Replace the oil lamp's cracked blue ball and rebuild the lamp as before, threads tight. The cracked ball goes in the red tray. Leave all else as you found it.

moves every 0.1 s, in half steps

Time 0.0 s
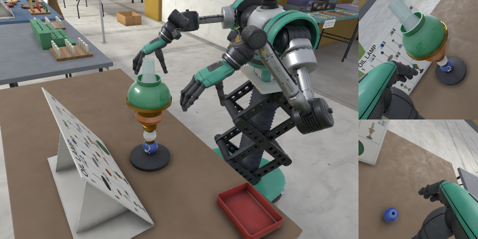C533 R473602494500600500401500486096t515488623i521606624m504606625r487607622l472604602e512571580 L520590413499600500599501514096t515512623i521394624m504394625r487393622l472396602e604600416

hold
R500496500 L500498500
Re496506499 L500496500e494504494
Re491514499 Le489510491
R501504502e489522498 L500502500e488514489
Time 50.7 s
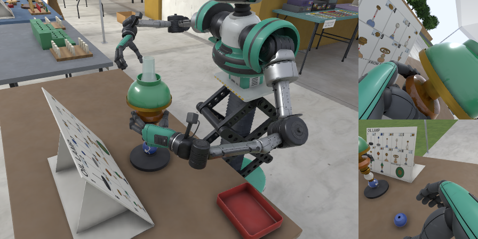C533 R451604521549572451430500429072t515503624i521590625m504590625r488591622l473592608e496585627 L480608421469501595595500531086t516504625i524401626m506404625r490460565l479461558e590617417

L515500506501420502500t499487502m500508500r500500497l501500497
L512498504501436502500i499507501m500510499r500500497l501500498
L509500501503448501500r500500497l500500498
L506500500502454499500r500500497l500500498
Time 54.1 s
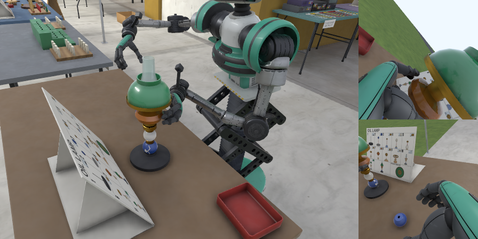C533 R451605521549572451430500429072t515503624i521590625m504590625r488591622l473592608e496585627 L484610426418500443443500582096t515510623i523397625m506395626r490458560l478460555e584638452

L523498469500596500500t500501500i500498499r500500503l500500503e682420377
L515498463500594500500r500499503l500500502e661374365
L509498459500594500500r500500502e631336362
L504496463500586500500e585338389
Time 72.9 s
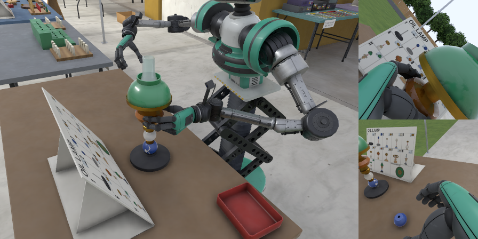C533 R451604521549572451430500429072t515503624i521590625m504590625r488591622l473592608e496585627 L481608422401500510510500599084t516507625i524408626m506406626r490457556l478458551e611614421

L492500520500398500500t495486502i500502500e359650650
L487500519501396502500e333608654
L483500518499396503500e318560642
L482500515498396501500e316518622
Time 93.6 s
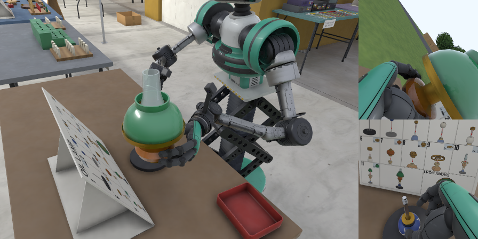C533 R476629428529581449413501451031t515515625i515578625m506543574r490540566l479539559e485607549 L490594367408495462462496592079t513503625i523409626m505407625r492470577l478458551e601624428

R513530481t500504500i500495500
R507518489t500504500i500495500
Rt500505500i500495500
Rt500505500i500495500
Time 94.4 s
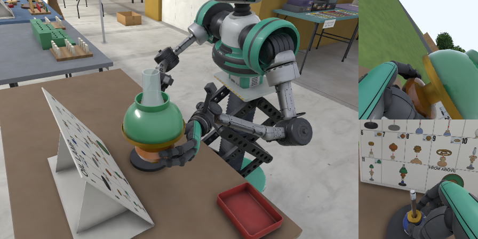C533 R477634425529581449413500451015t515526625i515567626m506543574r490540566l479539559e487608546 L490594367408495462462496592079t513503625i523409626m505407625r492470577l478458551e601624428

Rt500502499i500498499
Rt500507498i501493498m500500499r500500499l500500499
Rt501512496i502488496m500500497r500500497l500500497
Rt501515496i502485496l501500497
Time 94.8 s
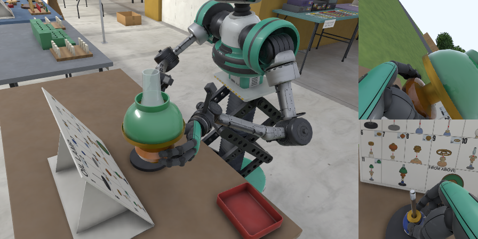C533 R477635425529581449413500451012t515527624i516565625m506544573r490540565l479539558e487608547 L490594367408495462462496592079t513503625i523409626m505407625r492470577l478458551e601624428

R503498501m500500497r500500497
Rm500500497r500500497l501501498
Rm500500497l500500498
Rm500500497r500500497l500500498
R503496501m500500497r500500497l500500498
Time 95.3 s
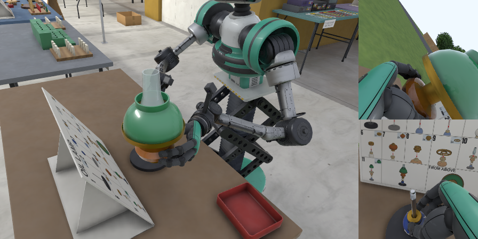C533 R478635425529581449413500451011t515528624i516564625m506544568r490540561l479540555e487609546 L490594367408495462462496592079t513503625i523409626m505407625r492470577l478458551e601624428

hold
Rm500500497r500501497l500501498
R503498501
Rm500500497l500501498
Rm500501498r499501499
hold
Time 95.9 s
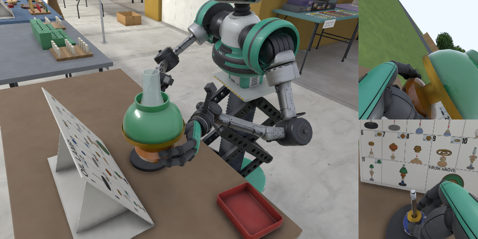C533 R478634425529581449413500451011t515528624i515565625m506544564r491541557l479541552e487609546 L490594367408495462462496592079t513503625i523409626m505407625r492470577l478458551e601624428

R503486501
R503466501r500502499l500501500e489484498
R503442501
R503428501
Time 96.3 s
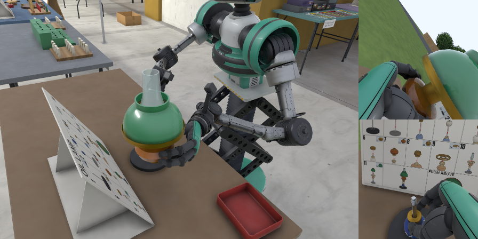C533 R478629425529581449413500451012t515528624i515565626m506545563r490543556l478542551e486606546 L490594367408495462462496592079t513503625i523409626m505407625r492470577l478458551e601624428

R503420501
R503418501
R501428504
R501442504
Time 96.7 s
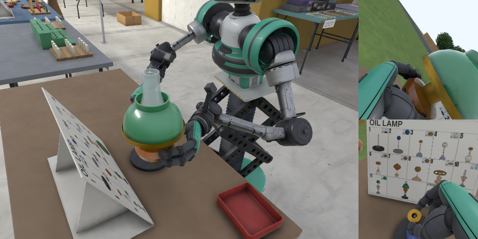C533 R478613425529581449413500451012t515528624i515565626m506545563r490543556l478542551e483601544 L490594367408495462462496592079t513503625i523409626m505407625r492470577l478458551e601624428

R503462501e492480494
R503482501
hold
R499498503
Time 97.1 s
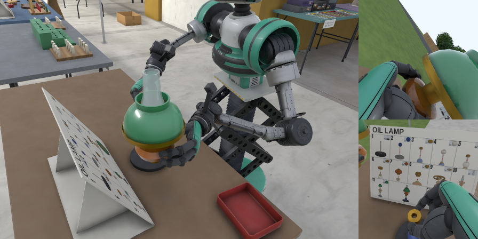C533 R478609425529581449413500451012t515528624i515564625m506545563r490543556l478542551e482598543 L490594367408495462462496592079t513503625i523409626m505407625r492470577l478458551e601624428

hold
hold
R496502520
R491506541
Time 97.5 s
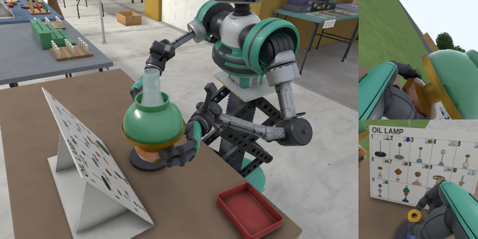C533 R478609425529581449413500451012t515528624i515564625m506545563r490543556l478542551e482598544 L490594367408495462462496592079t513503625i523409626m505407625r492470577l478458551e601624428

R481510568
R476512584500498500500
R472516598e484518596
R472518605500498500500e489514605
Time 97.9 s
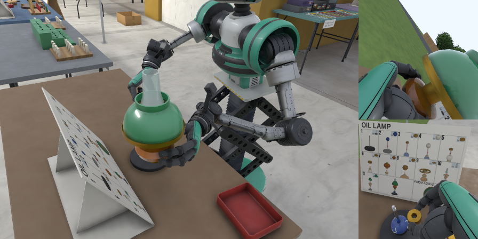C533 R473612441529581449413500451012t515528624i515564625m506545563r490543556l478542551e479603559 L490594367408495462462496592079t513503625i523409626m505407625r492470577l478458551e601624428

R471524607500496500500e498512611
R471528607e506510612
R470534605e512506610
R472538603500498500500e520502609
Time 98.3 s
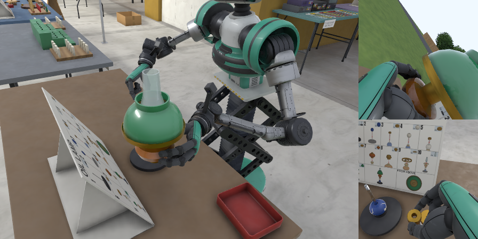C533 R468617460530581449414500449012t515528624i515564625m506545563r490543556l478542551e480605582 L490594367408495462462496592079t513503625i523409626m505407625r492470577l478458551e601624428

R471544601e525496605
R472546598500498500500e530488602
R472550598
R473550596500498500500
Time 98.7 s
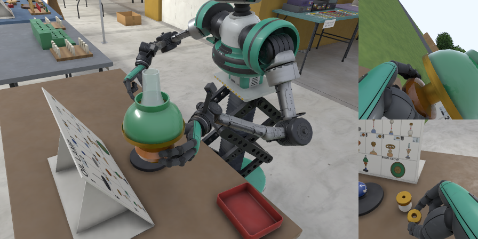C533 R461627483530581450414499448012t515528624i515564625m506545563r490543556l478542551e486603603 L490594367408495462462496592079t513503625i523409626m505407625r492470577l478458551e601624428

R477548586
R481542574499498498500
R485530556499498498500
R490520537500498500500
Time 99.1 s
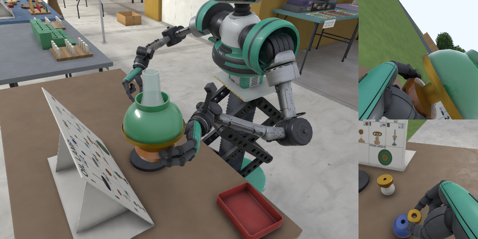C533 R456636498531581450415500447012t515528624i515564625m506545563r490543556l478542551e492599616 L490594367408495462462496592079t513503625i523409626m505407625r492470577l478458551e601624428

R496510520
hold
R501498502
hold
hold
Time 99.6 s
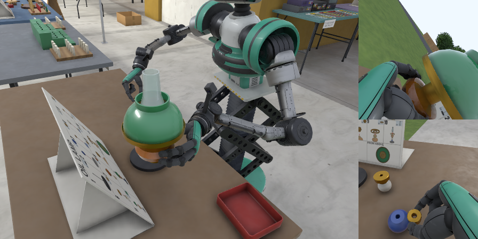C533 R456637501531581450415500447012t515528624i515564625m506545563r490543556l478542551e493598617 L490594367408495462462496592079t513503625i523409626m505407625r492470577l478458551e601624428

hold
hold
R500500500
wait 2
R501498502
hold
R506498494
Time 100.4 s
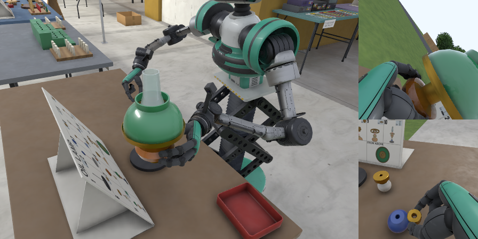C533 R456638500531581450415500447012t515528624i515564625m506545563r490543556l478542551e493598617 L490594367408495462462496592079t513503625i523409626m505407625r492470577l478458551e601624428

R516500478
R524504464
R527506461
R521508469
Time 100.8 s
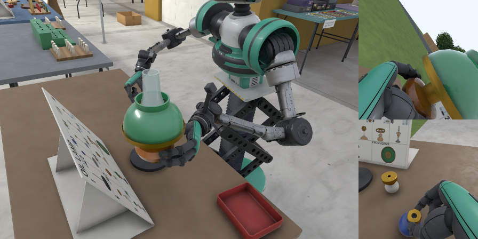C533 R460639493531581450415500447012t515528624i515564625m506545563r490543556l478542551e492602613 L490594367408495462462496592079t513503625i523409626m505407625r492470577l478458551e601624428

R513510483
R506514494
R504516499
R501512502
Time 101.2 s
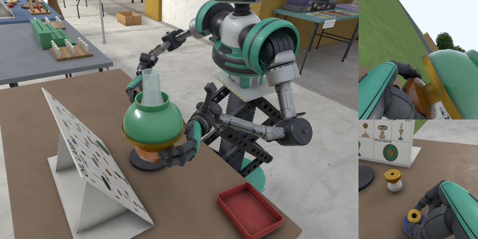C533 R461642492531581450415500447012t515528624i515564625m506545563r490543556l478542551e492604611 L490594367408495462462496592079t513503625i523409626m505407625r492470577l478458551e601624428

hold
hold
hold
Rt501507499i501493498
Rt500499500i500499500
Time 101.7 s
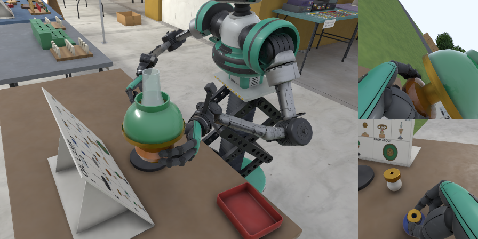C533 R461642492531581450415500447012t515528624i515565625m506545563r490543556l478542551e492604611 L490594367408495462462496592079t513503625i523409626m505407625r492470577l478458551e601624428

Ri500501500
Rt500499500i500502500
Rt500499500i500502500
R501496502t500498500i500503500
R494480513t500492500i500509500m500499504r500498504l501498502
